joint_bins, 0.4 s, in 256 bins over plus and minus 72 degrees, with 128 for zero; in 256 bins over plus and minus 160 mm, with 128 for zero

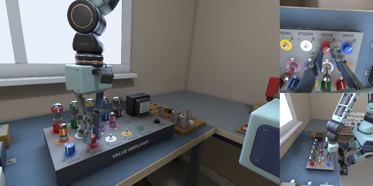R joints -23 38 16 112 -17 33 31, 400 265 92, 0 1 -100, -32 95 1, 20. Torso joints 388. Base. Camera 51 382 297, 76 -60 -24, -61 -79 5

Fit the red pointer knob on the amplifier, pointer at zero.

127 132 127 127 127 125 129 17 128 128 128 128
